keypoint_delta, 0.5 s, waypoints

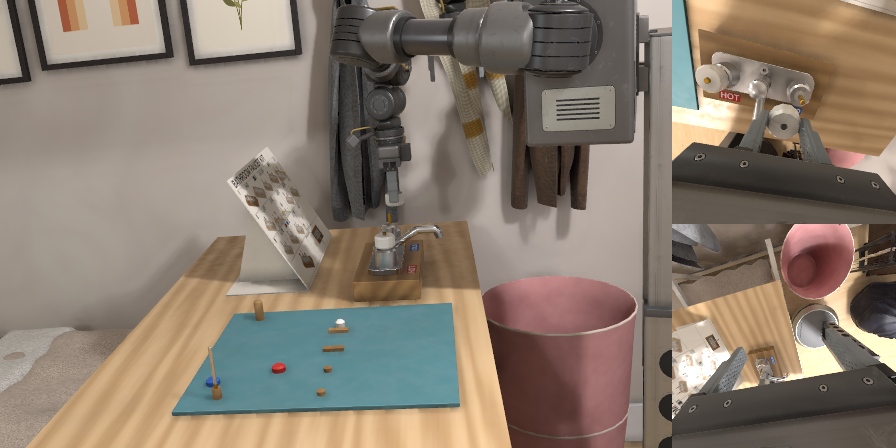R 290 166 1920, 0 100 0, 99 0 -14, 110. L 93 394 1646, 1 100 -1, 14 1 99, 42. Base. Camera 575, -3 26 96, 99 10 0

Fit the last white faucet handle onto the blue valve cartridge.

R500500500 L487520528498499496500499509 B500500500
